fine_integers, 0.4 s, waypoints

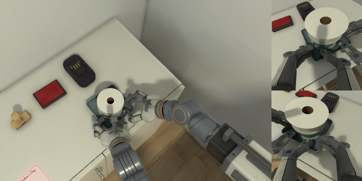R 655 -120 38, 65 26 -71, 48 -87 13, 20, tips 0 -19 146, 12 17 147, -12 20 147. L 656 -26 39, 66 -26 -71, -48 -87 -12, 20, tips 0 18 145, 12 -17 146, -12 -23 148. Camera 463 124 905, 23 -32 -92, -67 -74 9
65451,-11968,3830,-27289,-7842,-11570,2022,0,-1890,14577,1152,1709,14685,-1151,1974,14747,65575,-2625,3860,27259,-7751,11648,2034,0,1764,14532,1152,-1676,14629,-1152,-2284,14801

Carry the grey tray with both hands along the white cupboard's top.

65513,-11685,4154,-27179,-7900,-11547,513,0,-2068,14621,1152,1687,14611,-1151,481,14244,65570,-2936,4170,27098,-7881,11750,421,0,1795,14542,1151,-1713,14641,-1152,-84,14066
